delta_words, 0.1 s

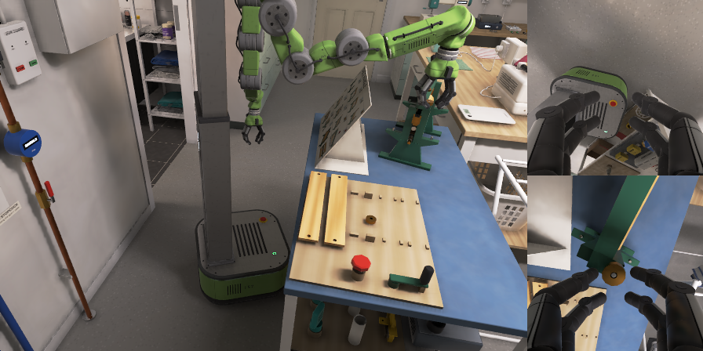R 575 462 1130, 0 100 0, 100 0 0, 40, tips 18 -29 147, 18 27 146, -18 20 145, -18 -20 145. L -28 970 1752, -1 98 -21, 91 10 40, 40, tips 18 28 147, 18 -27 147, -18 -27 147, -18 27 147. Base. Camera 1574, 2 56 83, 100 -3 0

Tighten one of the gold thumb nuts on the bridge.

R right 10 away 2 ccw 30 close 1t501501500i500501500m500507501r500493501 L open 1t500500500i500500500m500500500r500500500 B500500500
